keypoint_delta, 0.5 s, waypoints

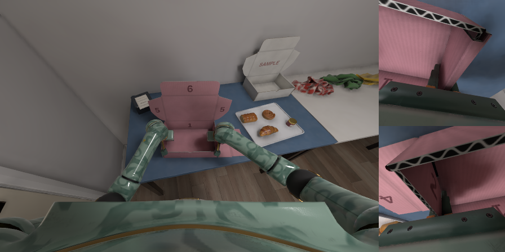R 144 635 358, -1 92 39, -100 0 -2, 3. L -134 628 349, -1 94 34, -100 0 -3, 14. Base. Head 0 55. Camera 653, 0 82 57, 100 0 0

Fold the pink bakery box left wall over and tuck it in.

R499507500495501499504501499 L503519499506498502479499501 B500500500 E499500
